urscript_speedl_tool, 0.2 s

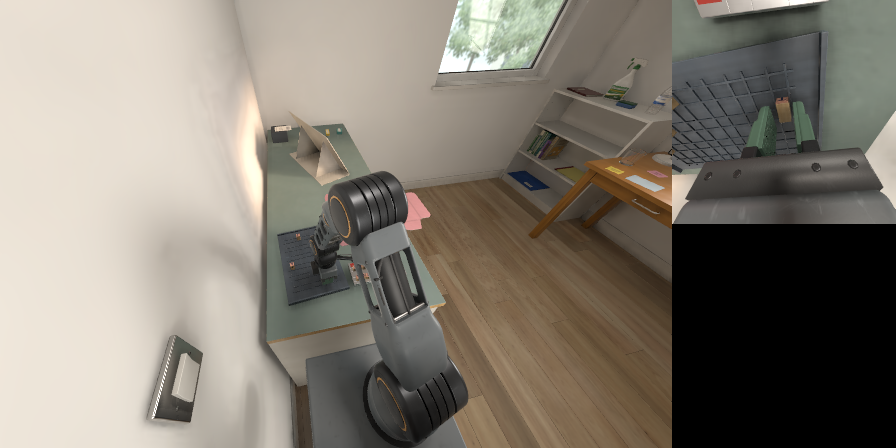R -35 705 423, 0 100 0, 30 0 -95, 24. Base. Head -11 46. Camera 746, 0 72 70, 100 0 0

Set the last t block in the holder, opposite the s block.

speedl(in_tool([0.000, 0.000, 0.026, 0.00, 0.00, 0.00]), a=5)
rq_move(190)
set_base([0.000, 0.000, 0.00])
set_head([0.00, 0.00])
